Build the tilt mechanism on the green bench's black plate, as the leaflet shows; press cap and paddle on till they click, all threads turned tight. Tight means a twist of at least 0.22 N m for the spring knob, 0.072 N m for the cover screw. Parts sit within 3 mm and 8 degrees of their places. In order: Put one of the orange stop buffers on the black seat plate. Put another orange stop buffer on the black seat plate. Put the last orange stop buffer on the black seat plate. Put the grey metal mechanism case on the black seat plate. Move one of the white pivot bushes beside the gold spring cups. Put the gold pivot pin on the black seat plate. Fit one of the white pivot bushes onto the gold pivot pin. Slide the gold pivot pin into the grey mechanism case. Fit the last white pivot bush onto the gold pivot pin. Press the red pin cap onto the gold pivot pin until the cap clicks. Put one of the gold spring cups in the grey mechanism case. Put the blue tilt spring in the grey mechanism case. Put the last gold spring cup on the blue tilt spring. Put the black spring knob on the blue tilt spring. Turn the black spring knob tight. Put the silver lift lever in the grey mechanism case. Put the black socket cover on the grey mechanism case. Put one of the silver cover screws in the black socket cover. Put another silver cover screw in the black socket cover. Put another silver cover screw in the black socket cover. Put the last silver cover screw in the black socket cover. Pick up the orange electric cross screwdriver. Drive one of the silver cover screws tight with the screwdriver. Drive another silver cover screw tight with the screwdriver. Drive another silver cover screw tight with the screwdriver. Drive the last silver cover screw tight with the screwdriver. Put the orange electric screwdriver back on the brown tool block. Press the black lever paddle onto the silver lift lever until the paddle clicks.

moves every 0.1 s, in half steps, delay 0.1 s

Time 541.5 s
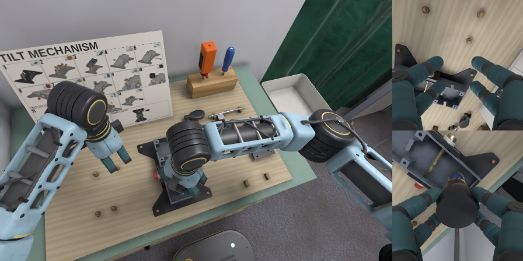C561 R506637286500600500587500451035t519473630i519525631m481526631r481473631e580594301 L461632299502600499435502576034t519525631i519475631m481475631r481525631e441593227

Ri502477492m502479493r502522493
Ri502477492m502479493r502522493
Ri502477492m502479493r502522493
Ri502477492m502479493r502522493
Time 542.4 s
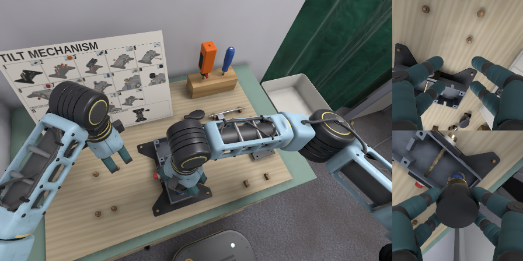C561 R506637286499600499587500451035t519473630i519525631m481526631r481473631e581594302 L461632299502600499435502576034t519525631i519475631m481475631r481525631e441593228

Ri502477492m502479493r502522493
Ri502477492m502479493r502522493
R503502500i502477492m502479493r502522493
R503510500i502477492m502479493r502522493
R503516500i502477492m502479493r502522493
R503518500i502477492m502479493r502522493
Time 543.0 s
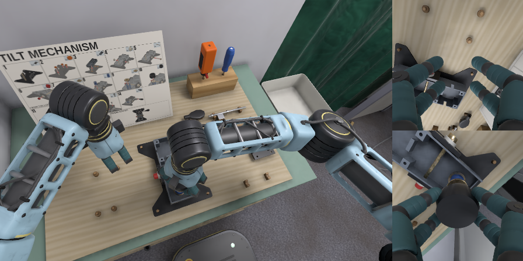C561 R506639287499600499587500451035t519473630i519525631m481526631r481473631e581595302 L461632299502600499435502576034t519525631i519475631m481475631r481525631e441593228

R503522500i502477492m502479493r502522493
R503530500i502477492m502479493r502522493
R503528500i502477492m502479493r502522493
R503516497501500501500i502477492m502479493r502522493
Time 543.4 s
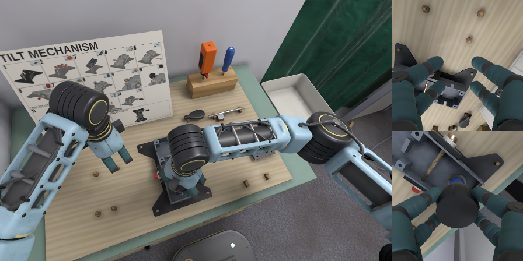C561 R506644287499600499587500451035t519473630i519525631m481526631r481473631e581597301 L461632299502600499435502576034t519525631i519475631m481475631r481525631e441593228

R503506497i502477492m502479493r502522493
Ri502477492m502479493r502522493
Ri502478492m502479493r502522493
Ri502478492m502479493r502522492
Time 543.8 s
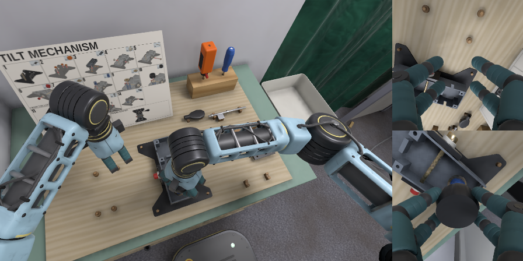C561 R506645287499600499587501451035t519473630i519525631m481526631r481473631e581598301 L461632299502600499435502576034t519525631i519475631m481475631r481525631e441593228

R503500497500500500500i502478492m502479493r502522492
R501500499500526500500t499511497i502480493m502482494r502520493
R501500499500570500500t499510498i502482494m502484495r502518495
R503500497500610500500t499509498i502484495m502485495r502516495
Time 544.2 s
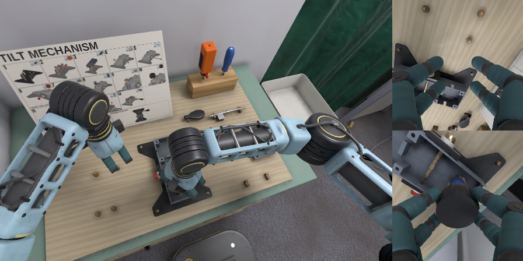C561 R506645287499600500572500431036t518473630i519525631m481526631r481473631e581598301 L461632299502600499435502576034t519525631i519475631m481475631r481525631e441593228

R503500497500630500500t500508499i502485496m502486496r502515496
R503500500499636501500i502486496m502487496r502514496e500512497
R503500500499638501500t500508499i502486496m502487497r502514496
R503500500499638501500i502487496m502488497r502514497
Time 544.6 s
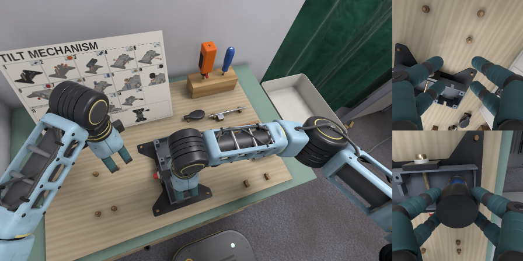C561 R506645287499600500509500400036t519473631i519525631m481527631r481473631e581601301 L461632299502600499435502576034t519525631i519475631m481475631r481525631e441593228

R503500500500638500500i502487497m502488497r502513497
R503500500500638500500t500507499i502487497m502488497r502513497
R503500500500640500500i502487497m502488497r502513497e496508496
R503500500499640501500i502486497m502487497r502512497e499494501
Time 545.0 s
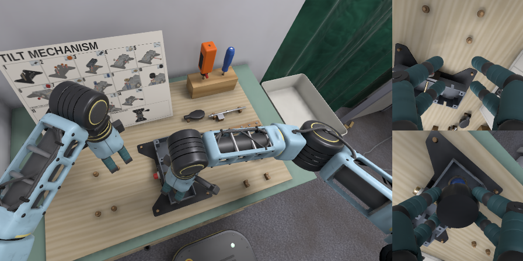C561 R506645287500600501432500427036t519473631i519526631m481527631r481473631e580603299 L461632299502600499435502576034t519525631i519475631m481475631r481525631e441593228

R503500500499640501500i502486496m502487497r502512497
R503500500500638500500i502486496m502488497r502512497
R504500499500638500500i502487496m502487497r502512497e497496500
R506500500500638500500i502487496m502488497r502512497
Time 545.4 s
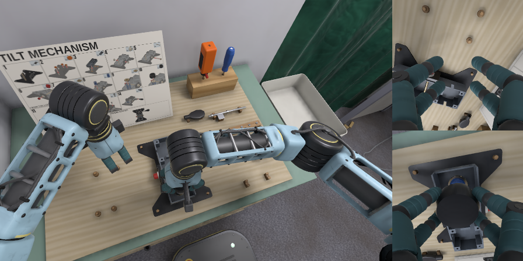C561 R506645287500600501400500502036t519473631i519526631m481527631r481473631e580603299 L461632299502600499435502576034t519525631i519475631m481475631r481525631e441593228

R506500500501638501500i502487496m502488497r502512497e500500500
R506500500501638501500i502487497m502487497r502512497e499494501
R506500500500638500500i502486497m502487497r502512497e503492503
R506500500500640500500i502486497m502487497r502512497
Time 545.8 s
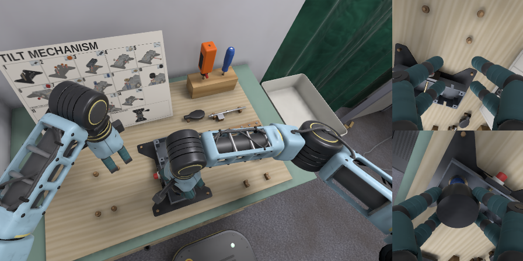C561 R506645287501600500443500582036t519474631i519526631m481527631r481473631e580602300 L461632299502600499435502576034t519525631i519475631m481475631r481525631e441593228

R506500500500640500500i502486496m502487496r502512497
R504500499500638500500i502486496m502487497r502512497e500498500
R504500499500638500500i502486496m502488497r502512497
R504500499500638500500i502487496m502488497r502512497e500500500
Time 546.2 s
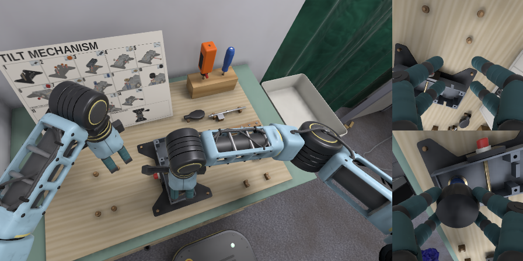C561 R506645287501600500514500599036t519473631i519526631m481527631r481473631e580603299 L461632299502600499435502576034t519525631i519475631m481475631r481525631e441593228

R504500499500638500500i502487496m502488497r502512497
R504500499500614500500i502487496m502488497r502512497
R506500497500568500500i502487496m502488497r502512497
Ri502487497m502488497r502512497
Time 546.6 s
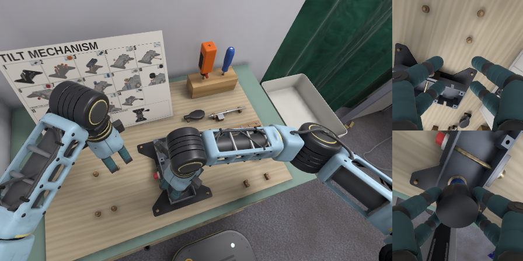C561 R506645287500600499574501567036t519473631i519525631m481527631r481473631e580605299 L461632299502600499435502576034t519525631i519475631m481475631r481525631e441593228

R504500499500508500500t499507498i502487497m502488497r502512497
Ri502487497m502488497r502512497
Ri502487496m502488497r502512497
Ri502487496m502488497r502512497
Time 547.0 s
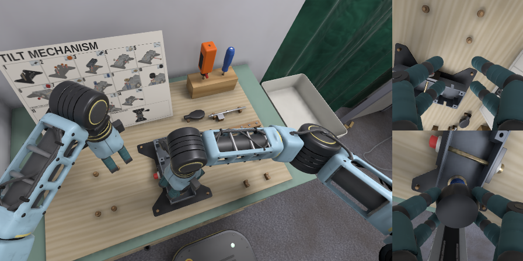C561 R506645287500600499576501565038t519472631i519526631m481527631r481472631e580605299 L461632299502600499435502576034t519525631i519475631m481475631r481525631e441593228

Ri502487497m502489497r502512497
Rt500504500i501494499m501494499r501506499
Rt500501500i500501500m500501500r500501500
Rt500498500i500502500m500502500r500498500
Rt500496500i500504500m500504500r500496500
Rr500497500
R503500497
Ri500503500
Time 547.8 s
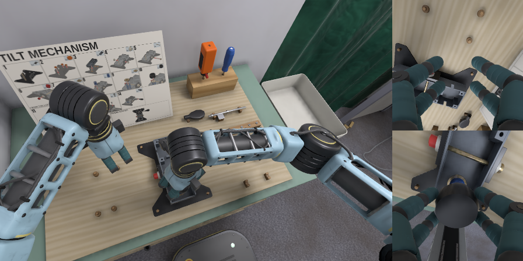C561 R506645287500600499576500565045t519468631i519530631m481530631r481469631e580605299 L461632299502600499435502576034t519525631i519475631m481475631r481525631e441593228

Rm500501500
R501498499500472500500
R503498500500426500500m500501500
R504498499500384500500e497478506
R504500499501362501500
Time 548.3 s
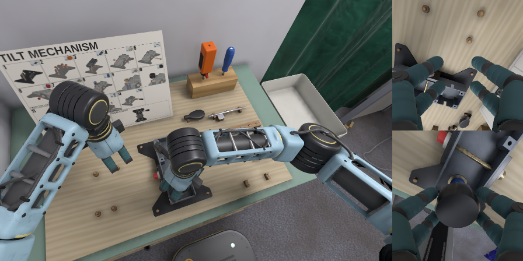C561 R506645287501600499549500587047t519468631i519531631m481531631r481469631e580604299 L461632299502600499435502576034t519525631i519475631m481475631r481525631e441593228

R501500499501356501500i500501500
R503498500500354500500
R503498500500354500500
R503498500500354500500e499482504
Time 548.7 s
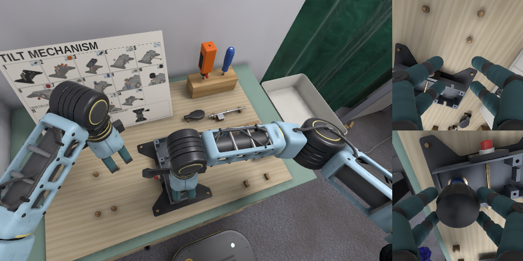C561 R506645287501600500463500593047t519468631i519532631m481531631r481469631e580600300 L461632299502600499435502576034t519525631i519475631m481475631r481525631e441593228

R501500499500354500500
R501498499500354500500
R504498499500354500500e501482504
R504498499500354500500
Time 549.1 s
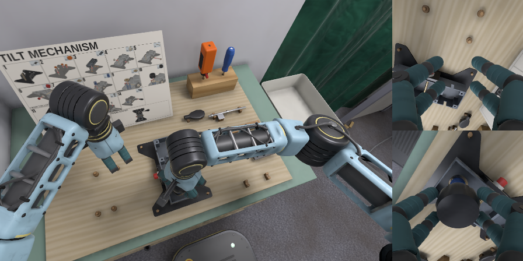C561 R506645287500600501405500530048t519468631i519532631m481531631r481469631e581598301 L461632299502600499435502576034t519525631i519475631m481475631r481525631e441593228

R501500499500354500500
R501500499500354500500
R501498499501354501500
R504498499501354501500e501486504
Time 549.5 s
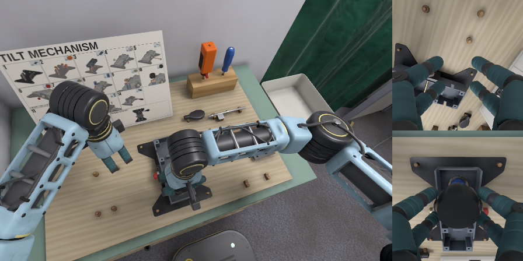C561 R506645287499600501417500445048t519468631i519532631m481531631r481469631e581596302 L461632299502600499435502576034t519525631i519475631m481475631r481525631e441592228

R504498499500352500500
R504498499501352499500
R501498499500354500500
R501500499500354500500
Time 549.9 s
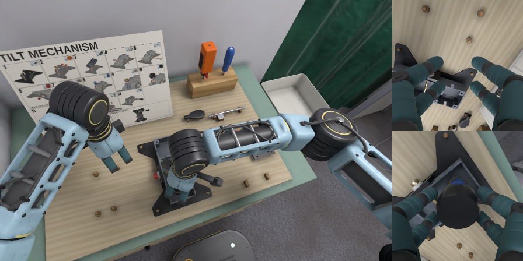C561 R506645287499600500502500400048t519468631i519532631m481531631r481469631e582594302 L461632299502600499435502576034t519525631i519475631m481475631r481525631e441593228

R501500499500354500500e500492500
R503498500501354501500
R503498500501354501500
R503498500501354501500
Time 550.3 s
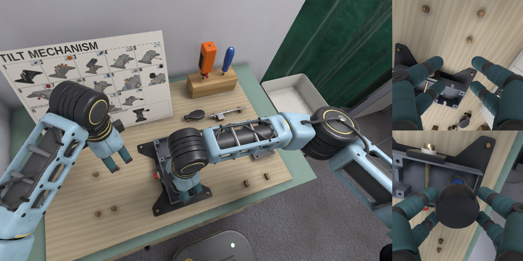C561 R506645287499600499572500430048t519468631i519532631m481531631r481469631e582593302 L461632299502600499435502576034t519525631i519475631m481475631r481525631e441592228

R501500499500380500500t500505500i500495500m500496500r500505500
R501500499500428500500
Rt500505500m500496500r500505500
R504498499501492501500t500501500i500496500m500496500r500500501
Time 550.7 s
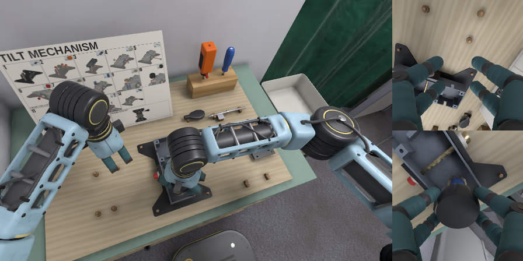C561 R506645287500600499597500477040t519472631i519528631m481529631r481471631e581592302 L461632299502600499435502576034t519525631i519475631m481475631r481525631e441592228

Rt500502500i500498500m500498500r500503500
Rt500505499i500493499m500494499r500509498
Rt500509498i500489497m500489498r500515496
Rt500510497i500488497m500488497r500515496
R503498497500526500500e500494500
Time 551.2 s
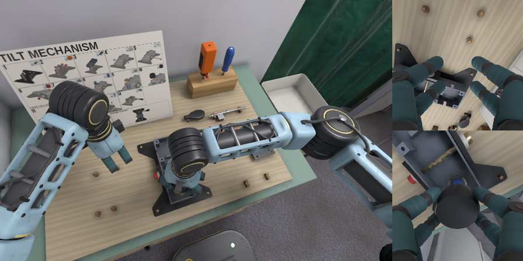C561 R506645287499600499597501477036t519474631i519526631m481527631r481473631e582592302 L461632299502600499435502576034t519525631i519475631m481475631r481525631e441592228

R503498497500574500500t500508498
R504498499500616500500
R504498499500640500500
R504498499500646500500e503504500
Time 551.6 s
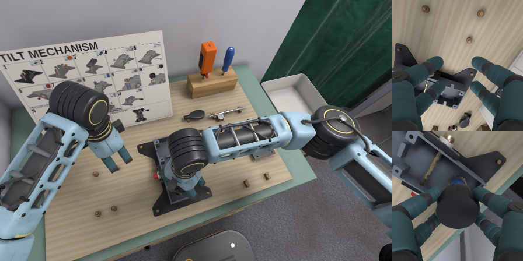C561 R506645287499600500569500428036t519474631i519526631m481527631r481473631e582593302 L461632299502600499435502576034t519525631i519475631m481475631r481525631e441592228

R504498499500648500500
R504498499500648500500
R504498499500646500500
R504498499499646501500e496504499
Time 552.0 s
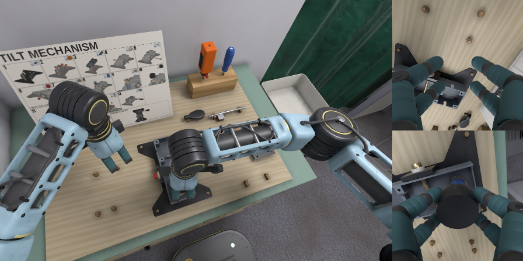C561 R506645287499600500487500401036t519474631i519526631m481527631r481473631e581594302 L461632299502600499435502576034t519525631i519475631m481475631r481525631e441592228

R503498500499646501500
R503498500500648500500
R503498500500648500500
R503498500500648500500
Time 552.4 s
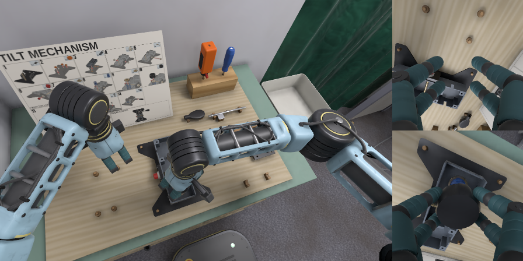C561 R506645287500600501415500448036t519474631i519527631m481527631r481474631e581595302 L461632299502600499435502576034t519525631i519475631m481475631r481525631e441593228

R503498500500648500500
R503498500500648500500e496510496
R503498500500648500500
R503498500500648500500
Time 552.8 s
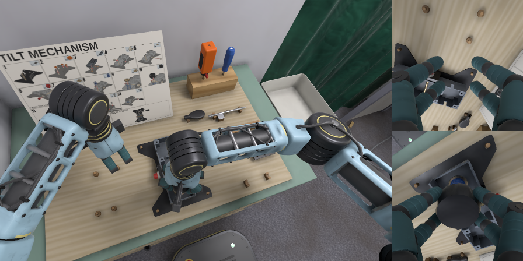C561 R506645287500600501406500534036t519474631i519527631m481527631r481474631e581597301 L461632299502600499435502576034t519525631i519475631m481475631r481525631e441593228

R503498500500646500500
R504498499501646501500e499512496
R506498500501648501500
R506498500500648500500
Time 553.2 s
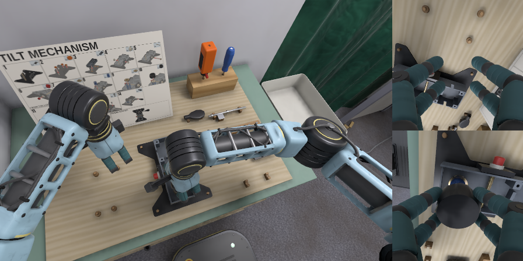C561 R506645287501600501468500595036t519474631i519527631m481527631r481474631e580600300 L461632299502600499435502576034t519525631i519475631m481475631r481525631e441592228

R506498500499648501500
R506498500500646500500e499514496 L504498499
R504498499500648500500
R504498499500620500500
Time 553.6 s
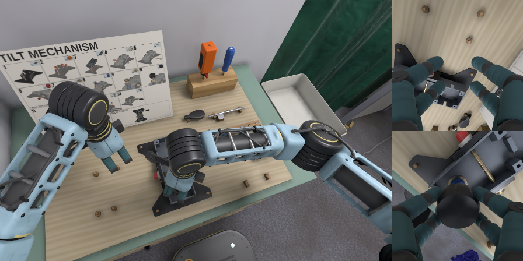C561 R506645287501600499563500578036t519474631i519527631m481527631r481474631e580603299 L461633299502600499435502576034t519525631i519475631m481475631r481525631e441593228

R504498499500574500500
hold
hold
hold
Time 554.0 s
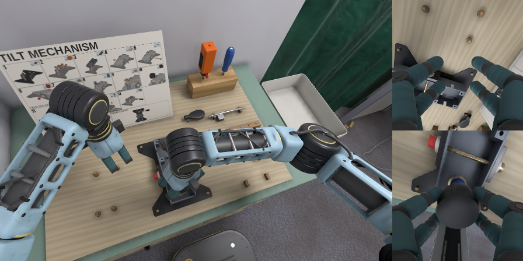C561 R506645287501600499578500562036t519474631i519527631m481527631r481473631e580605299 L461632299502600499435502576034t519525631i519475631m481475631r481525631e441593228

hold
Rt500503500i500494499m500494499r500506499
Rt500501500i500501500m500501500r500501500
Rt500498500i500502500m500502500r500498500
Rt500496500i500504500m500504500r500496500
Ri500504500m500504500
Rm500502500
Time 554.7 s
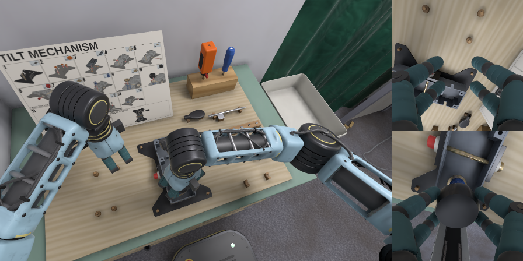C561 R506645287501600499578500562044t519470631i519530631m481530631r481470631e580605299 L461632299502600499435502576034t519525631i519475631m481475631r481525631e441593228

hold
Rt500499500
R503500500501472501500m500501500
R504498499501426501500t499499500r500499500
R504498499500384500500
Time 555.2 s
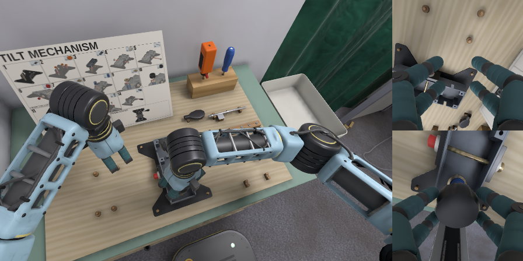C561 R506645287500600500572500569046t519469631i519531631m481531631r481469631e580604299 L461632299502600499435502576034t519525631i519475631m481475631r481525631e441593228

R501498499500362500500e500478506
R501500499500354500500t500499500
R503500500500352500500
R504498499500352500500
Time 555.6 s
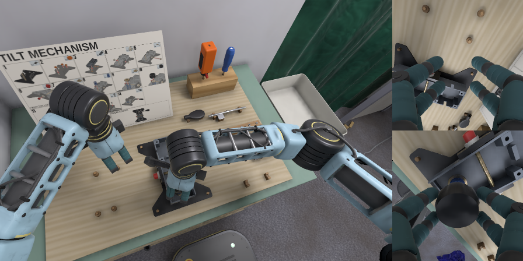C561 R506645287501600500498500600047t518468631i519531631m481532631r481468631e580601300 L461632299502600499435502576034t519525631i519475631m481475631r481525631e441592228

R503498500500354500500
R501498499500354500500e499480504
R501498499500354500500
R503498500500352500500
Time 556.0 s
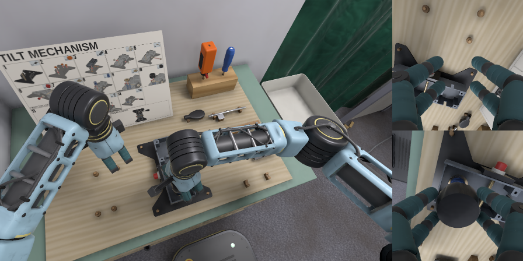C561 R506645287500600501421500561047t519468631i519531631m481532631r481468631e581598301 L461632299502600499435502576034t519525631i519475631m481475631r481525631e441593228

R504498499500352500500
R504500499500352500500
R503500497500354500500e500484503
R501498499500354500500
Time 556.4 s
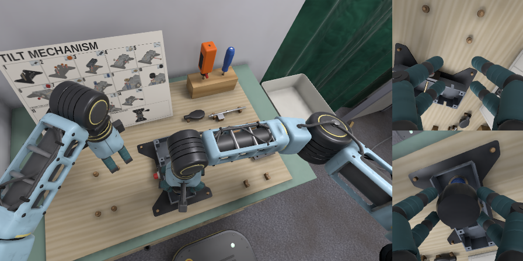C561 R506645287500600501406500465048t519468631i519531631m481532631r481468631e581596302 L461632299502600499435502576034t519525631i519475631m481475631r481525631e441593228

R501498499501354501500
R503498500501352501500
R503500500501352499500
R503498500501352499500
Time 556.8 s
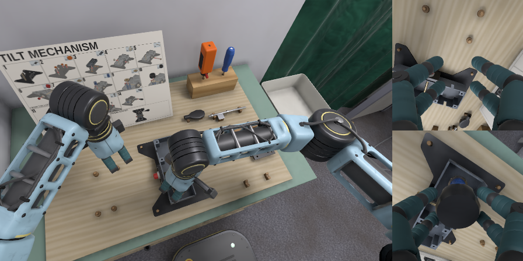C561 R506645287499600500458500409048t519468631i519531631m481532631r481468631e582594302 L461632299502600499435502576034t519525631i519475631m481475631r481525631e441593228

R501498499501354499500e500490500
R503498497500354500500
R503500497500352500500
R503500500500352500500
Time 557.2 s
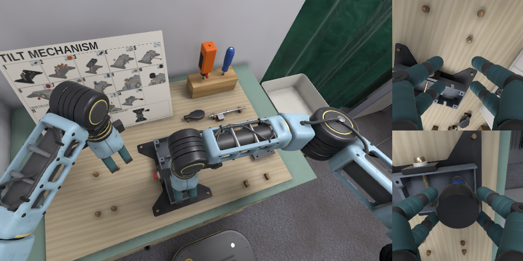C561 R506645287499600500544500410048t519468631i519531631m481532631r481468631e581593302 L461632299502600499435502576034t519525631i519475631m481475631r481525631e441593228

R503498500501352501500e501490501
R501498499501380501500t500505500i500495500m500495500r500505500
R503498497501428501500
R503500497500470500500t500505500r500505500
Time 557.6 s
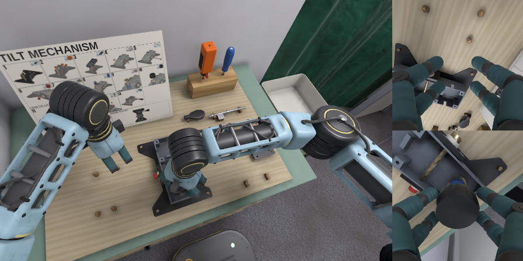C561 R506645287499600500596500471043t519470631i519530631m481530631r481470631e581592302 L461632299502600499435502576034t519525631i519475631m481475631r481525631e441593228

Rt500499500i500496500m500496500r500501500
Rt500503500r500505499
Rt500506498i500491498m500492498r500510497
Rt500510498i500487497m500488497r500515496
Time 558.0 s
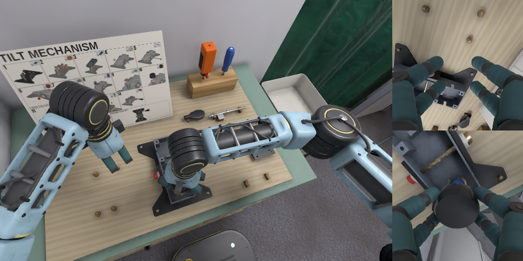C561 R506645287500600499597500477038t519473631i519527631m481526631r481472631e581592302 L461632299502600499435502576034t519525631i519475631m481475631r481525631e441593228

hold
R504498499500526500500t500505499i500492498m500493499r500509498
R504498499500574500500
R504498499500616500500
R503498500499640501500t500506499i500491498m500491498r500511498e500504500
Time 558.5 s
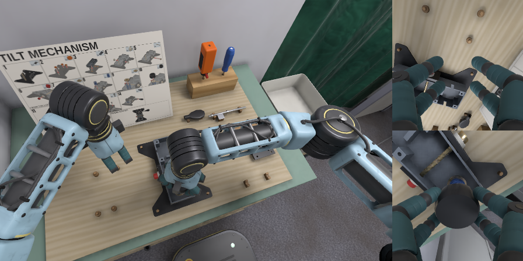C561 R506645287500600500589500453038t519473631i519527631m481526631r481472631e581592302 L461633299502600499435502576034t519525631i519475631m481475631r481525631e441593228

R503498500499646501500t500507499i500489498m500490498r500512498
R503498500500648500500t500508498i500488497m500489497r500514497
R504498499500648500500r500513497
R504498499500648500500i500487497m500488497e499506499
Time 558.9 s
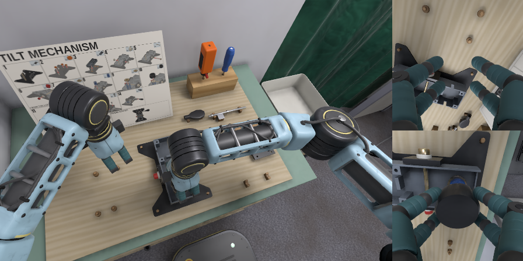C561 R506645287499600500520500402037t519474631i519527631m481526631r481473631e582594302 L461632299502600499435502576034t519525631i519475631m481475631r481525631e441593228

R504498499500646500500
R504498499500646500500
R504498499500646500500
R504498499500648500500e497506497
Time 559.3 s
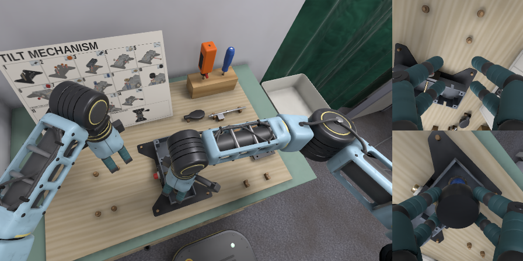C561 R506645287499600501437500423037t519474630i519527631m481526631r481473631e581595302 L461633299502600499435502576034t519525631i519475631m481475631r481525631e441592228

R504498499500648500500
R504498499500648500500
R504498499500648500500
R504498499500648500500
